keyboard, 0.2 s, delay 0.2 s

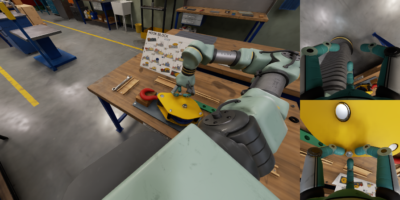R 176 424 398, 0 100 0, -84 0 54, 28, tips 0 -23 133, 19 11 133, -18 11 133. L -562 299 -11, 0 100 0, -67 0 74, 57, tips 0 36 138, 32 -18 138, -32 -18 138. Base. Head -37 50. Camera 1353, 0 77 64, 100 0 0

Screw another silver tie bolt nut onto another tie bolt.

R> r23 L> x1
